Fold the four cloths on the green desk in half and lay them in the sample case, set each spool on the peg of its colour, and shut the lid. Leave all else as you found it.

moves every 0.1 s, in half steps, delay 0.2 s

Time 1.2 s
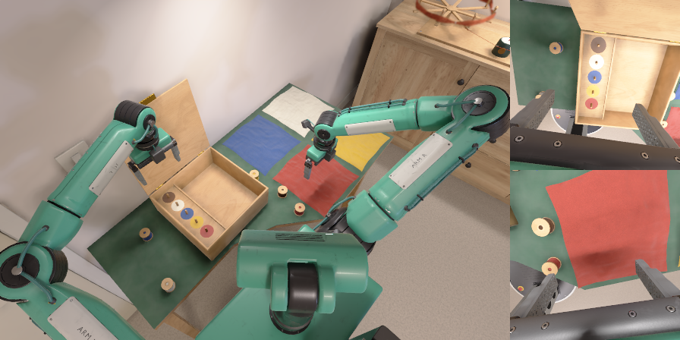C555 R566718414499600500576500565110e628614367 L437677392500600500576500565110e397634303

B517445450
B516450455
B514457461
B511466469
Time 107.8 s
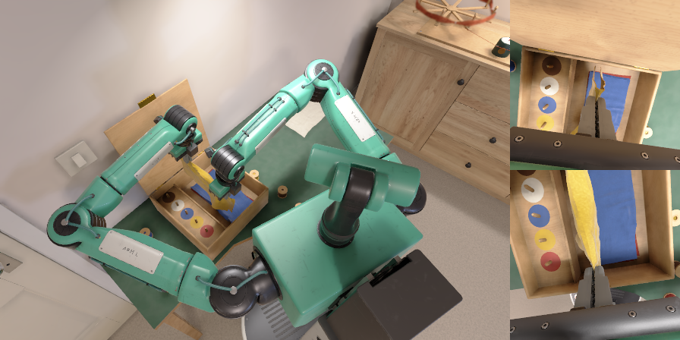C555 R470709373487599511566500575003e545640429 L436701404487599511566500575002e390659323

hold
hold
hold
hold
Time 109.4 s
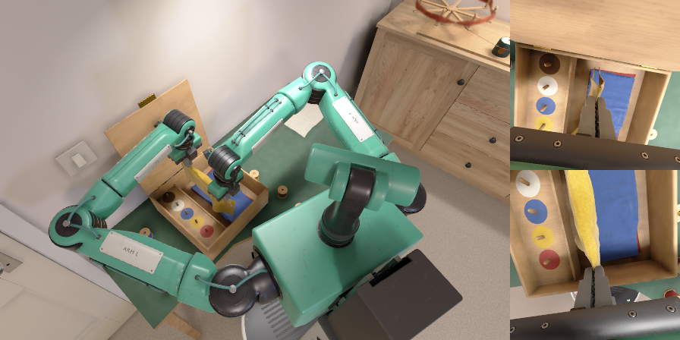C555 R470712372492599507567500575003e543643429 L435709403492599506566500575002e389662322

R492510488492500495500 L492528491493500497500
R491512487492500495500 L492528488493500497500
R493512486493500497500 L493528490493500497500
R495512489492500498500 L496524491493500497500
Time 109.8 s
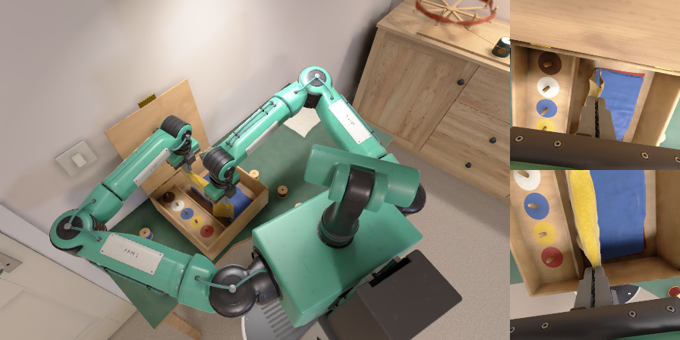C555 R468714370496600501566502575002e540647428 L433716401495600501566502575002e389665321

R501510494 L499518496494500499500
R509510503496500501500 L506514506496500501500
R517512511497500502500 L515510512497500502500
R521512517497500502500e524508518 L519508518498500504500
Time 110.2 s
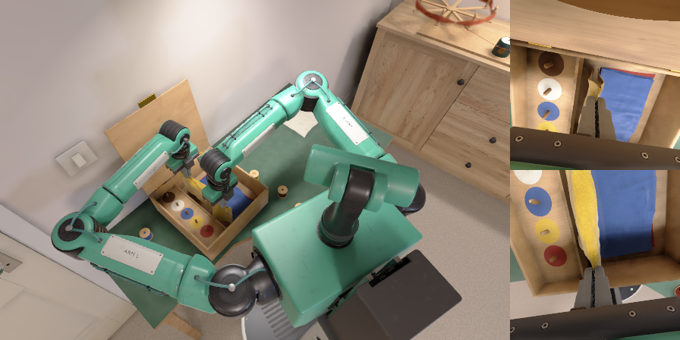C555 R467717369497600497566504575002e540650429 L433721400497600497566504575002e389668322

R523510521497500502500 L521508522
R523512521 L521508522499502503500
R523514521498502501500 L519510518
R522514519498502501500 L519512518499500503500
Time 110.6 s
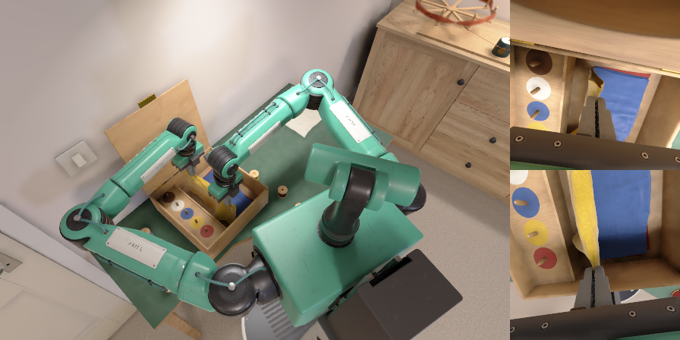C555 R471720373495600495566507575002e546652434 L437723405495600495566507574002e391668329

R522516519498500501500 L519514518
R521514517 L518512517498500501500
R518512512498500501500 L516510513
R513508508 L511506510
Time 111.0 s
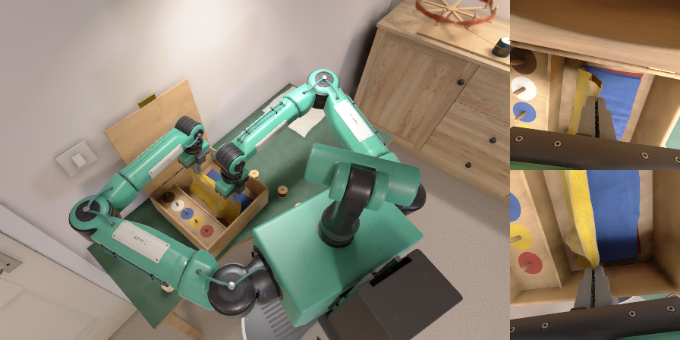C555 R475724378494600494566508574002e552654437 L440726409495600494566508574002e394669334

R508504505 L508502505
R506500501 L504500502
hold
hold
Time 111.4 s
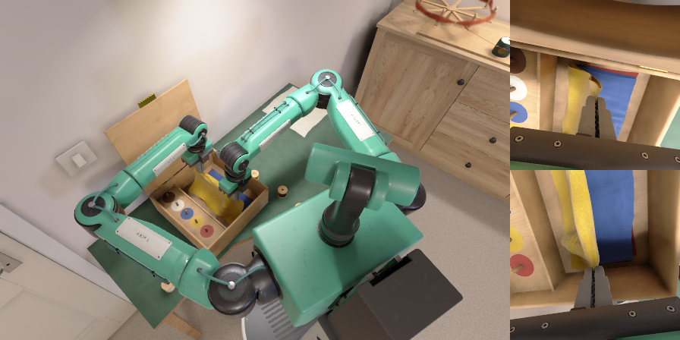C555 R477725380494600493566509574002e554656438 L442728411495600494566508574002e395670336

hold
R506502501 L504500502
R509508506 L508504505
R515514512 L511510510
R519518514 L514516515
R520520516 L515518516
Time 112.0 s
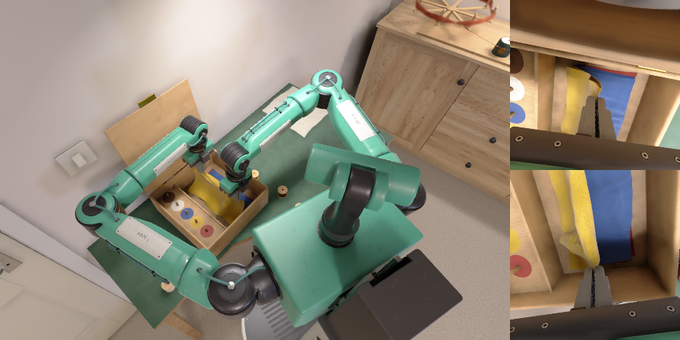C555 R478727381494600493566509574002e555657439 L443729411495600494566508574002e396671338

R518522517 L517520515
R517524515e517512508 L516520513
R519524514e516508506 L516520513
R519524514502500499500 L514520515
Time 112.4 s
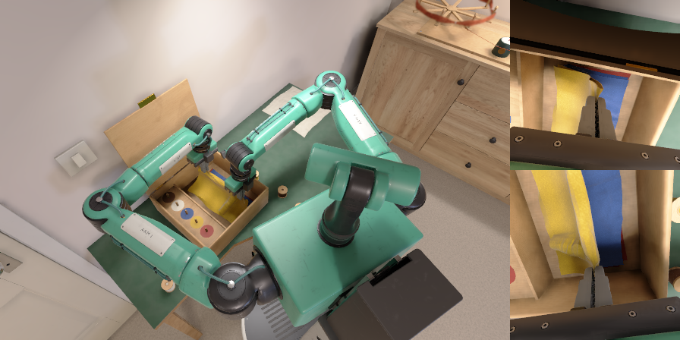C555 R481732385494600493566509574002e560659441 L446733415494600493566509574002e398673342

R520526516 L514522515502500499500
R517526515502500499500 L514522515
R516526513502500496500 L513522513504500499500
R514526510502500496500 L512522511506500498500
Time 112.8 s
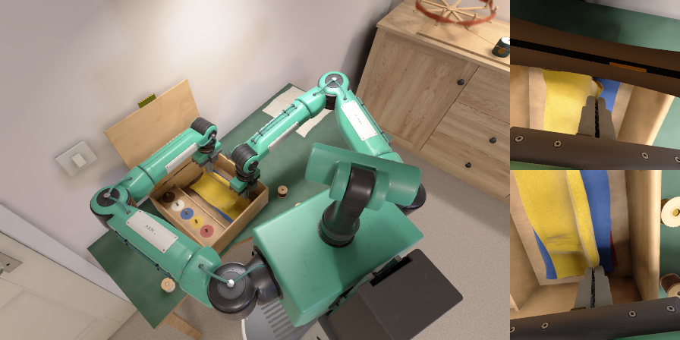C555 R485738389495600494566508574002e563662443 L449739418495600494566508574002e401676346

R511524510503500498500 L511522510505500497500
R509520506503500498500 L507516507
R507514503 L505510504502500499500
L504504502
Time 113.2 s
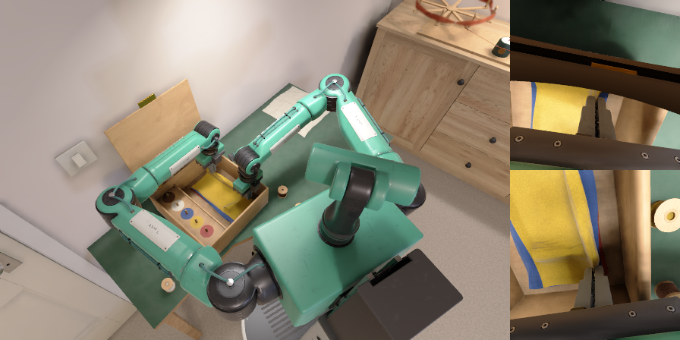C555 R487744391497600497566505575002e564664443 L451744421497600497566505575002e402679347

hold
R502498499
hold
R502498499502500499512 L499498498500502500512
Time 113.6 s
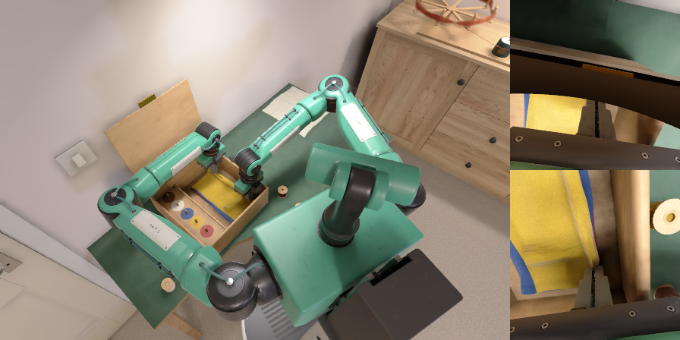C555 R488745392497600497566504575002e564665443 L452745422497600497566504575002e402679347

R504498499 L503498501
R503498501500500500514 L505498504500500500518
R504498502 L508498505
R504498502 L508498505
R503496501 L507496503
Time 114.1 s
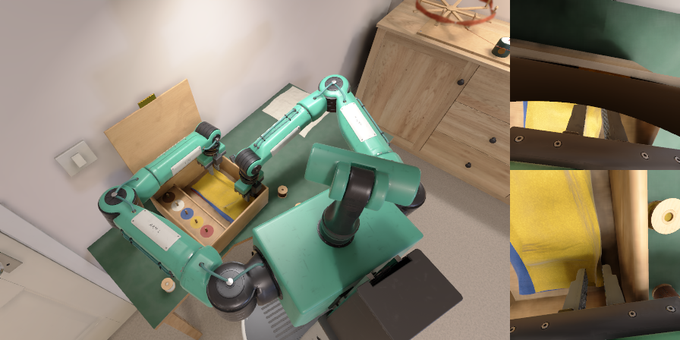C555 R488745392497600498566504575022e564665443 L452745422497600497567504574022e402680348

L504494499502500499500
R503490501502500499500 L504490499
R503484501503500498500 L504484502503500498500
R503478501503500498500 L505478504503500498500
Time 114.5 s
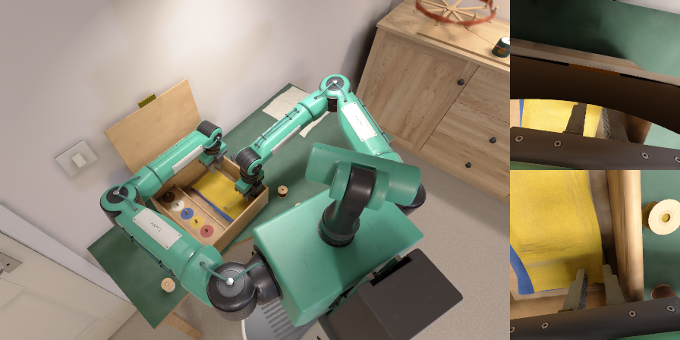C555 R489745393498600498566503575022e564664444 L453744423498600498567503575022e403679348

R503472501502500496500 L506472501503500498500
R502458499 L502458499
R501446497502500499503e505468497 L498444497502500499503
R499434496e506458494 L496432493
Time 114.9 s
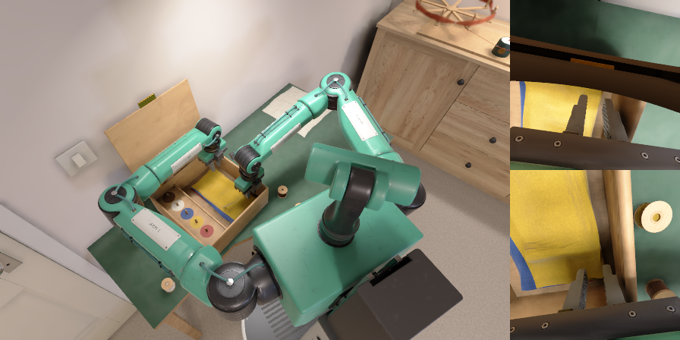C555 R489739393500600499566501575022e564660443 L454739424500600500567501575022e402677348

R496424493500500500508e505458492 L494424487500500500509
R491420489e499460491 L489420483
R486422483500500500509 L484420479498500501509
R480424477 L480424477
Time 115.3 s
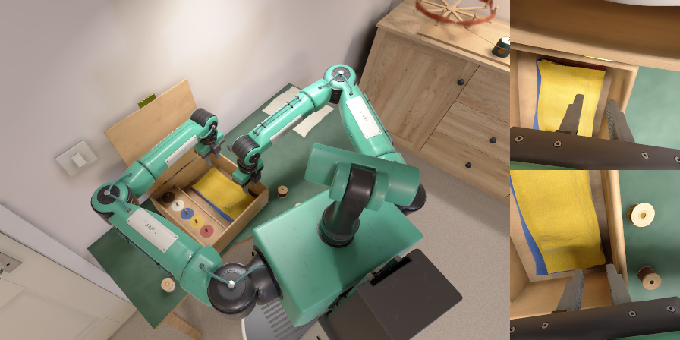C555 R488724392500600500566500575033e565650441 L452724422500600500567500575033e400669345

R477428472500500500503 L480428477500500500503
R477442472 L483440478e490468478
R482454476 L486452478
R489470483 L491470487
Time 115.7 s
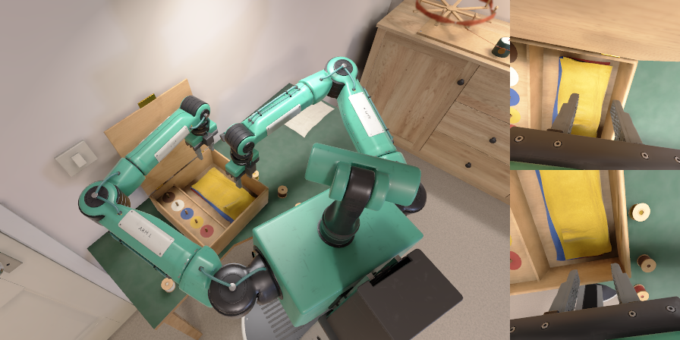C555 R483708387500600500566500575045e560643437 L448708417500600500567500575045e398662339

R495482492 L496484493
L499492498
R502498499 L502496499
hold
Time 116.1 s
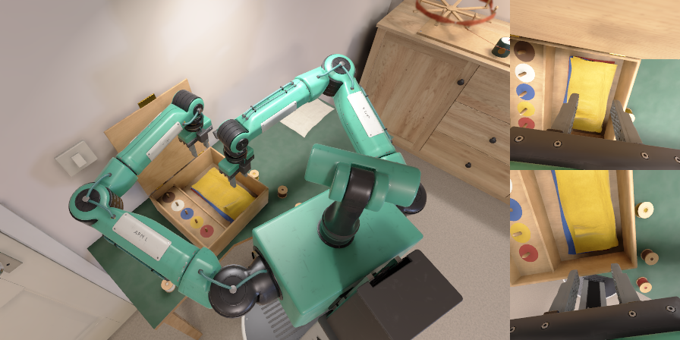C555 R481702384500600500566500575045e558640435 L446702415500600500567500575045e397659337

hold
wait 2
R504500499 L504498499
hold
L504498499
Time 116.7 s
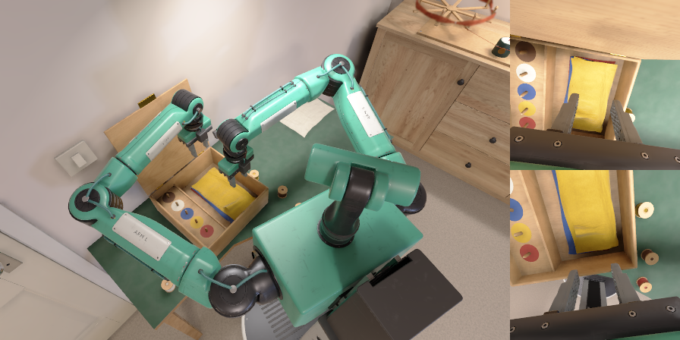C555 R481702384500600500566500575045e558640436 L446702415500600500567500575045e397659338

R503498501
hold
hold
B501497500
B504489500
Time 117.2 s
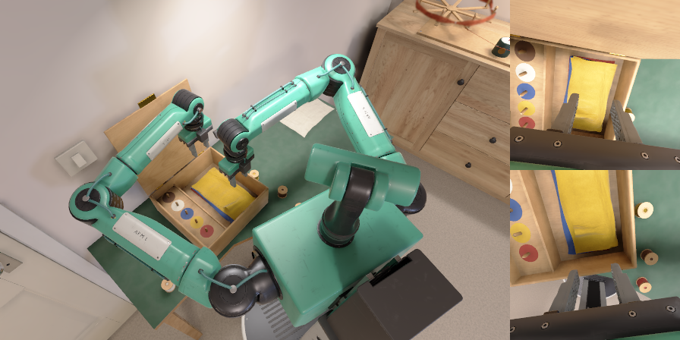C555 R481702384500600500566500575045e558640436 L446702415500600500567500575045e397659338

B508478500
B512468500
B515458500
B518450500
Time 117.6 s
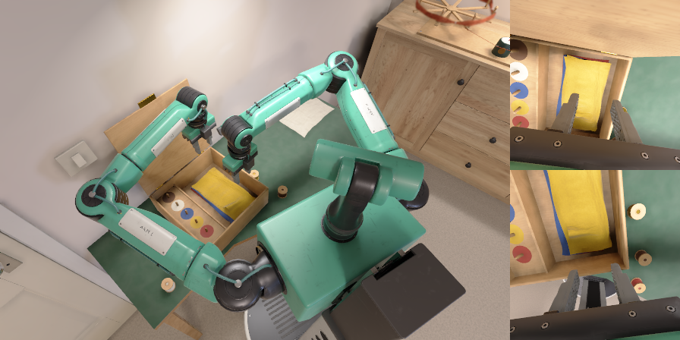C555 R487702391500600500566500575045e565641443 L452702422500600500567500575045e403659345

B520445500
B521442500
B521441499
B521441499
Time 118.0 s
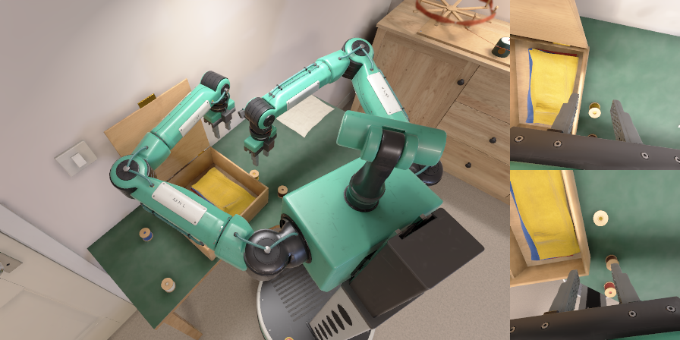C555 R506702413500600500566500575045e581641462 L471702444500600500567500575045e420659364

B520445500
B518451500
B514459500
B511469500
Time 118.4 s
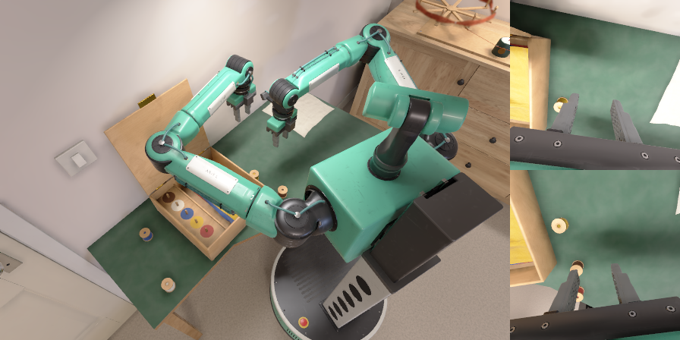C555 R522702430500600500566500575045e599640481 L487702461500600500567500575045e437659383

B508480500
B503491499
hold
hold
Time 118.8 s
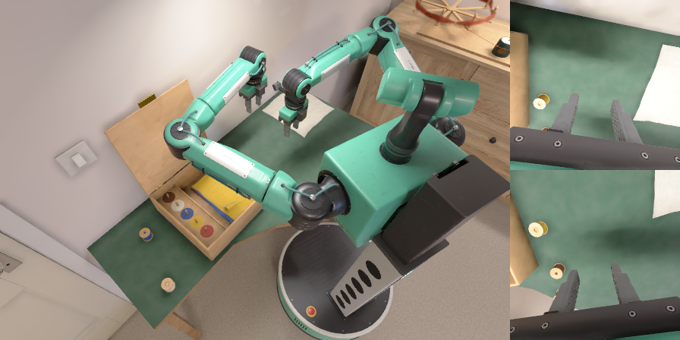C555 R529702438500600500567501575045e606640489 L494702469500600500567500574045e444659391

hold
hold
hold
hold
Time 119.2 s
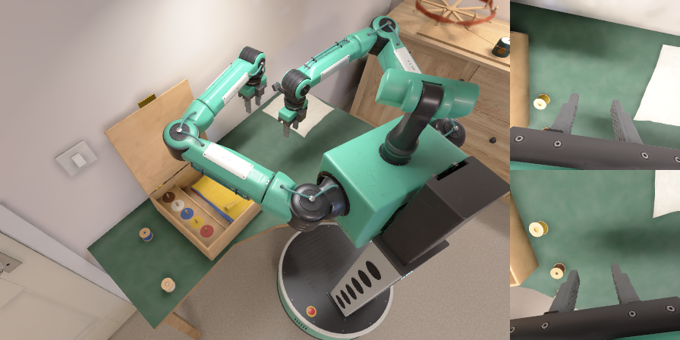C555 R528702437500600500567500575045e606640488 L493702468500600500567500574045e444659391

hold
R507498503500498500500 L503498501500498500500
R514500510500494500500 L505498504500494500500
R520500520500488500500 L509500506500488500500
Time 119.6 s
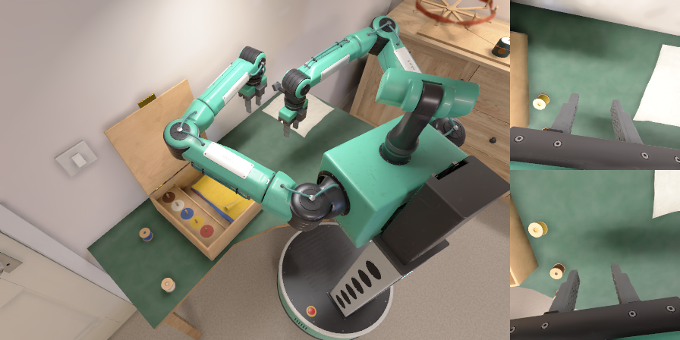C555 R529702437500600500566500575045e606641489 L493702468500600500566500575045e444659391

R529500529500484500500 L513502508500484500500
R537502538500480500500 L517502511500480500500
R542504546501476502500 L519504514500476500500
R547506553501472502500 L522506515500472500500
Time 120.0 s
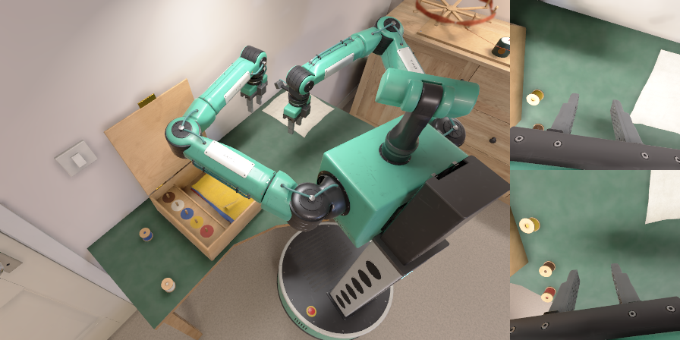C555 R534703444500600500557500582045e614643492 L496703470500600500557500582045e446659393

R547508558500470500500 L524506515501470502500
R546510559500470500500e565520515 L524508515501470502500
R544510560500470500500 L524510515500470500500
R542512561500470500500 L526512514500470500500
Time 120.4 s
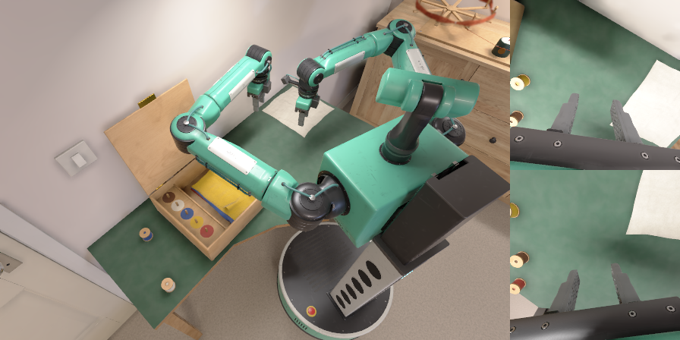C555 R544705457499600500537501593045e629648497 L500705474500600500537500593045e449659398

R540514562500470500500 L529514515500470500500
R540514562502470499500 L529514515500468500500
R538516561502470499500 L529514512502468499500
R534516564500470500500 L529516512502470499500
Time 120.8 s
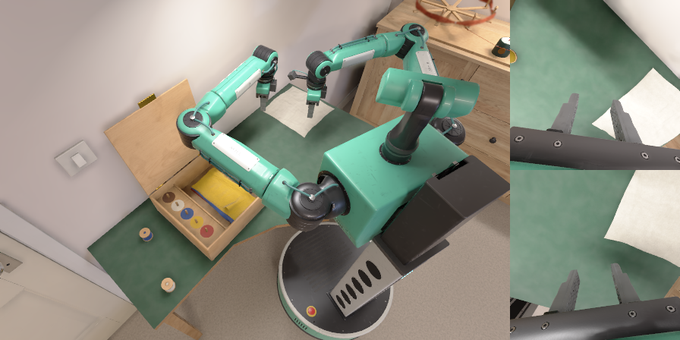C555 R554709473500600500511500599045e642654499 L507709478500600500511500599045e453660403

R532516563500468500500e545516499 L532516512500470500500
R531518561501468502500 L533516514500470500500
R529516562501470502500 L533518514500470500500
R527518563502470499500 L532520512500470500500
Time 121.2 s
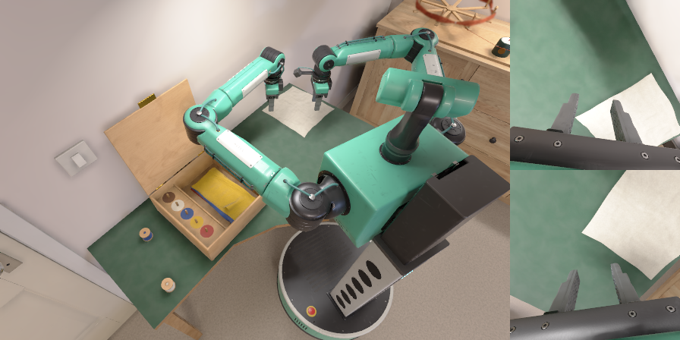C555 R561713487499600499487501599045e653658499 L514713482500600500487500599045e457661408

R523520564502470499500 L531520515500470500500
R517524566500470500500 L529522519502470499500
R513526568500468500500 L529524522503470501500
R507528569503468501500 L528528525501468502500e529508526
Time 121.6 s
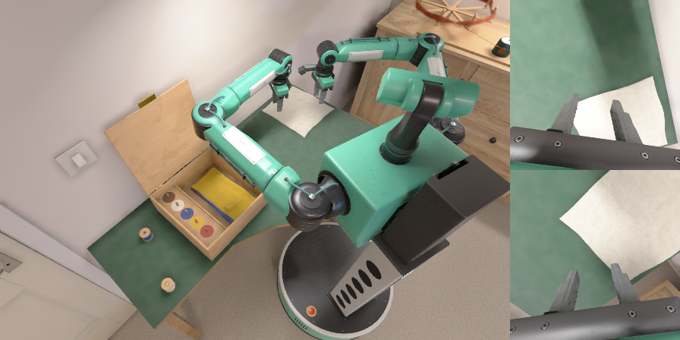C555 R565717501500600499467501595045e659663498 L520717485500600500467500594045e462663414

R504530572503470501500 L527530527500468500500e534510530
R502532573500470500500 L526532529500470500500
R499532572500470500500e483512504 L524532530502472499500
R496532567503472501500e479512504 L522532531502472499500
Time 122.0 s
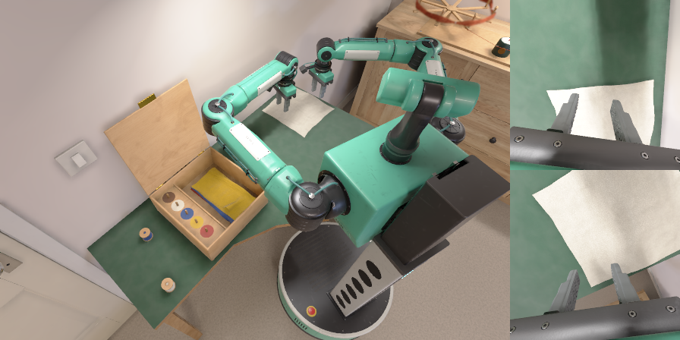C555 R567725519500600499443501582045e658668499 L527725493500600499443500582045e469666420

R494528561503474501500 L521530529500474500500
R495524551501478502500 L518526524500478500500
R495520539501482502500 L516520521502482499500
R496512527502488499500 L509512513502488499500
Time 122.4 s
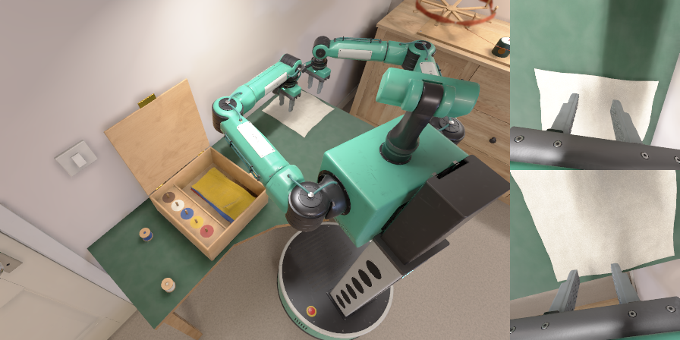C555 R566732533500600499429500571045e654671500 L531732500500600499429500570045e475670425

R497506514502492499500 L506508506500494500500
R498502504 L501502502501496502500
hold
hold
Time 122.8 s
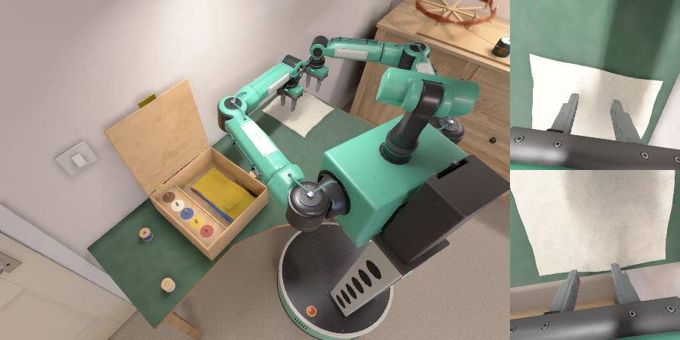C555 R565734536500600500425500567045e651672500 L532734502499600500425500566045e478671427

hold
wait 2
L498498497
R498496497 L497498495
hold
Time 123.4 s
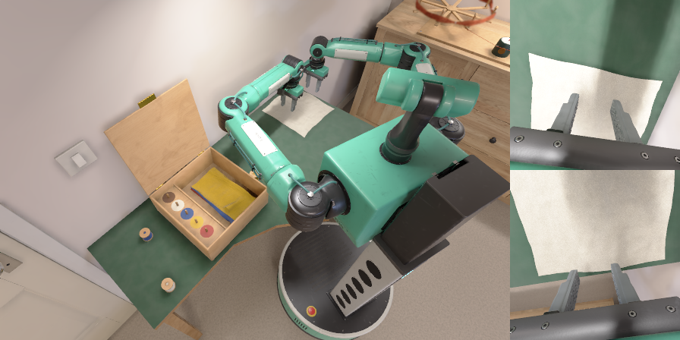C555 R565734536500600500426500567045e652672500 L532733502499600500425500566045e478671427

hold
hold
R499504498 L499504498
R499514498 L499512498
R502524499 L499524498
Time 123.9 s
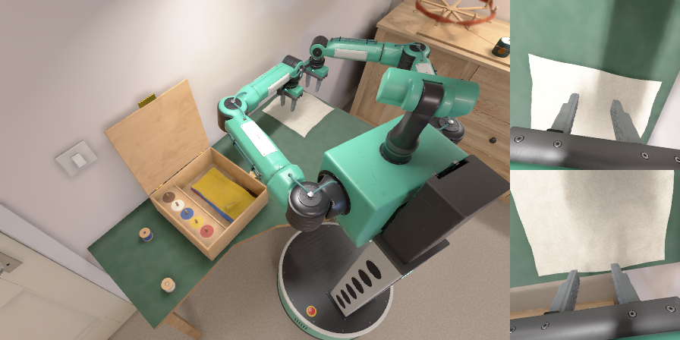C555 R565734536500600500426500567045e651672500 L532734501499600500425500567045e478671427

R501530502 L499530498
R500534500 L500532500
R499534498 L499530498
R500530500e493512500 L501530497
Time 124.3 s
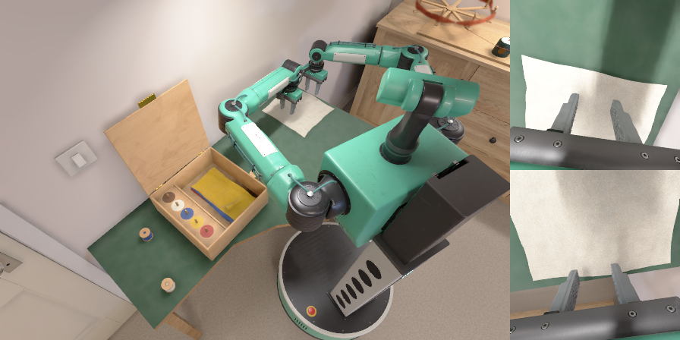C555 R565742536500600500426500567045e651676500 L532741502499600500425500567045e478674427

R500526500e493508500 L501528497
R501522497 L499526498
R501522497 L499524498
R499520498 L501522497
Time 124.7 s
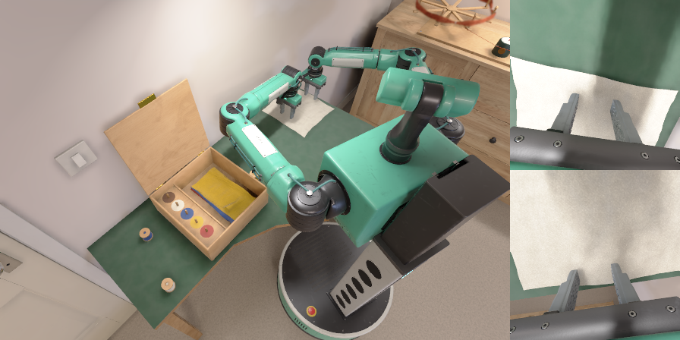C555 R565748537500600500426500567045e650678500 L532748502499600500425500567045e479678427

R499516498 L501520497
R501512497 L499518498
R501508497 L499514498
R501506497 L499510498
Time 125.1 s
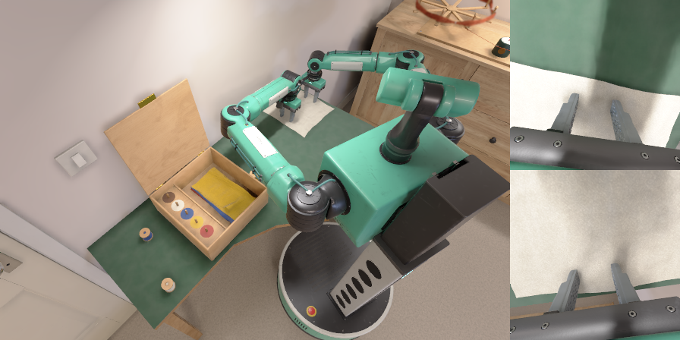C555 R565752537500600500426500567045e650680500 L532752502499600500425500567045e479681427

L499506496
hold
R499502498 L499502498
hold
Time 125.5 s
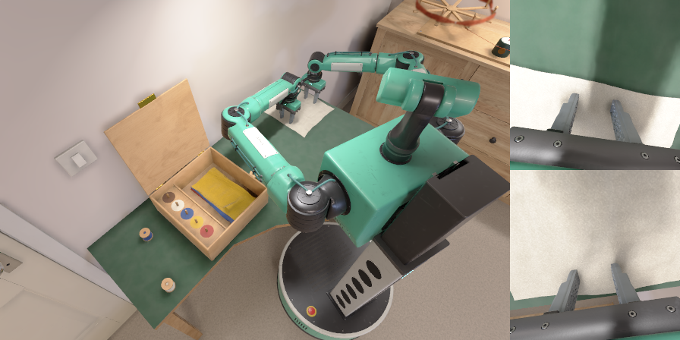C555 R565752537500600500426500567045e650680500 L532754502499600500425500567045e479682427

hold
R499502498500500500493 L499502498500500500492
hold
R501502497
hold
R501502497500500500495 L498502497500500500496
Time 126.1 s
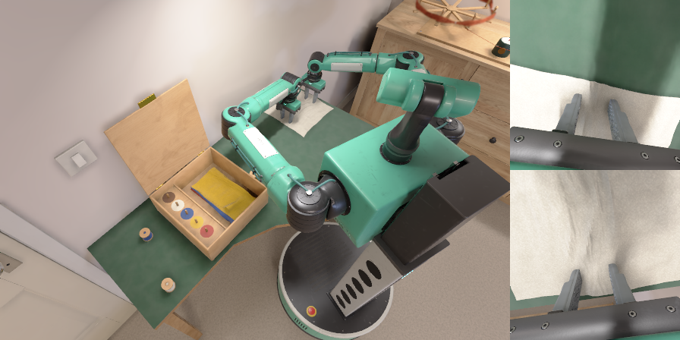C555 R565752537500600500426500567038e650681500 L532754502499600500425500567038e480682427

hold
hold
hold
R501502497499500498495 L499502498500500500494
hold
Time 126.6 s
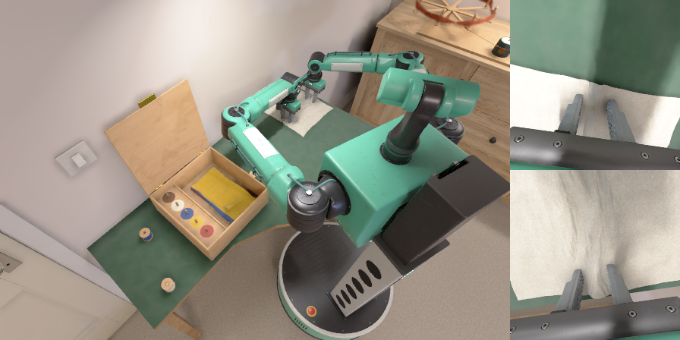C555 R565752537500600500426500567034e650681500 L532754502499600500425500567034e479682427

R499502498500500500500
hold
R501502497500500500495 L498502497502500499495
hold
hold
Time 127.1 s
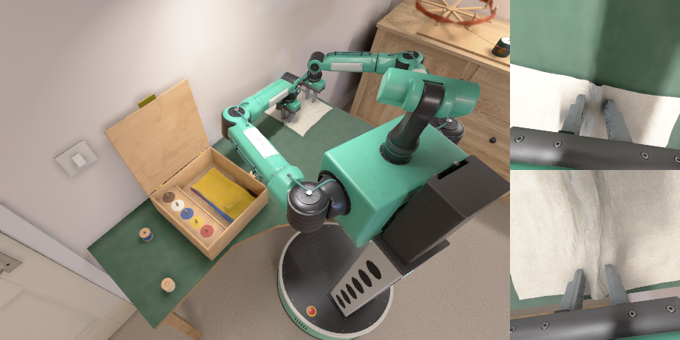C555 R565752537500600500426500567024e650681500 L532754502500600500426500567024e479682427

hold
R501502497500500500494 L501502497500500500494
hold
hold
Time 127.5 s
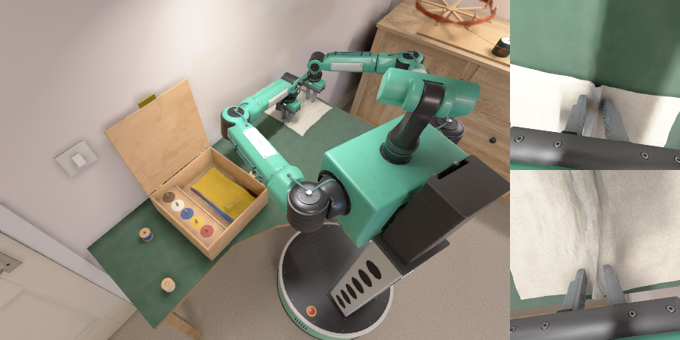C555 R565752537500600500426500567019e650681500 L532754502500600500426500567019e479682427

L499502498
R499502498500500500493 L499502498500500500494
hold
hold
hold
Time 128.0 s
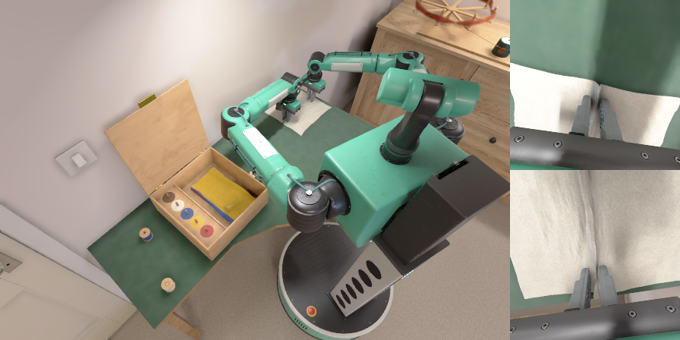C555 R565752537500600500426500567012e650681500 L532754502500600500426500567013e479682427

R501500497500500500494 L501500497500500500494
R501500497500500500494 L501500497500500500494
L499500496500500500495
hold
hold
